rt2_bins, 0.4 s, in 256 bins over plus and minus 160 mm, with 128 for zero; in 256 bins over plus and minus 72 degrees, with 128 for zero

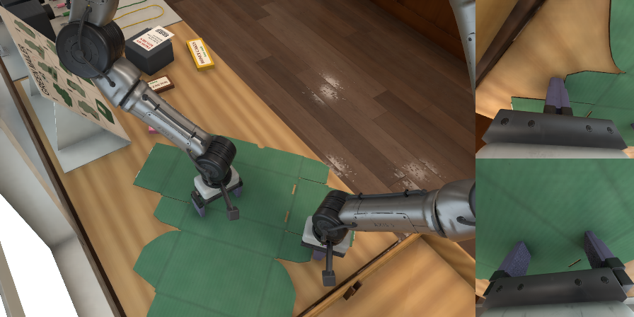R 162 -1 15, 0 0 -100, 93 -37 0, 94. L 135 272 14, 0 0 -100, 31 -95 0, 0. Base. Camera 551 313 858, -50 -33 -80, -57 82 2

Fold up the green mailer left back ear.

0 128 128 122 128 128 128 0 130 123 127 128 128 128 255 128 128 128
